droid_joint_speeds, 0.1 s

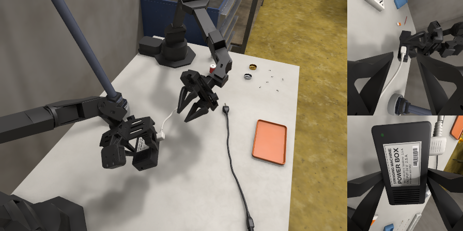R joints 69 -17 127 -26 53 149, 241 -204 147, 44 16 -88, 82 33 47, 60. L joints 50 29 77 75 57 152, 305 -82 203, -33 -87 -36, -46 -18 87, 41. Camera 449 -521 700, -25 63 -74, 93 37 0

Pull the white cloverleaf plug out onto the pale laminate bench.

[-0.04, 0.06, -0.10, -0.15, -0.05, -0.05, 0.25, 0.04, 0.06, -0.05, 0.07, -0.03, 0.02, 0.38]
